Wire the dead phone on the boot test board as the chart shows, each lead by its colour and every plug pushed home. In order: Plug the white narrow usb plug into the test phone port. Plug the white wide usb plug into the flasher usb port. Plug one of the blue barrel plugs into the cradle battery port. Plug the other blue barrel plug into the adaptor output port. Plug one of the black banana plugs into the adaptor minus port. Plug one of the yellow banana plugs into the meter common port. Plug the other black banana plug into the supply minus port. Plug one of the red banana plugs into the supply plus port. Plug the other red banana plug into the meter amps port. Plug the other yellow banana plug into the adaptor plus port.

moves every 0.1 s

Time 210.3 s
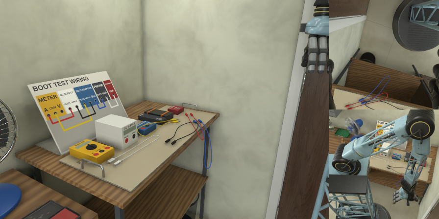C518 R643527474499600500474500403152t500408676i530590678m500590678r470590678e632342477

hold
Ri500503499r500503499
Ri500513494r500513494
Ri500520490r500520490
Ri500528483r500528483
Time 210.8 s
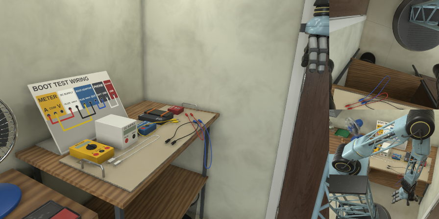C518 R643527474499600500474500403152t500408676i530601673m500590678r470601673e632342477

Ri500522485r500522485
Ri500512490r500512490
Ri500506494r500506494
Ri500504496r500504496
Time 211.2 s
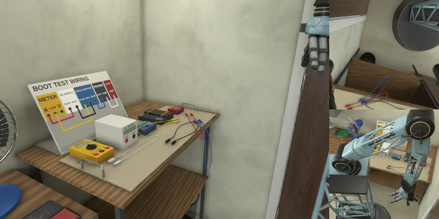C518 R643527474499600500474500403152t500407676i530619662m500590678r470619662e632342477

Ri500505495r500505495
R493500499t500504500m500497500
R483500499t500507500m500493500
R483500499t500510500m500490500
Rt500511500m500490500
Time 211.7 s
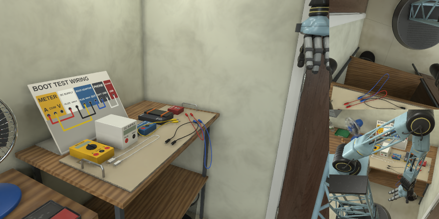C518 R638527474499600500474500403145t500414676i530619662m500583679r470619662e625342479

R500500500t500510499m500490499
Rt500508499m500490499
Rt500506499m500489499
Rt500506500m500489500 B499500500
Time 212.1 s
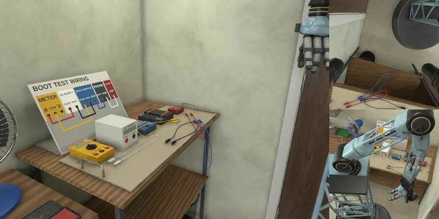C518 R638527474499600500474500403121t500425676i530619662m500570678r470619662e625342479

Rt500507500m500489500 B491500500
Rt500508500m500489500 B477500500
Rt500508500m500489500 B462500501
Rt500509500m500489500 B452500501
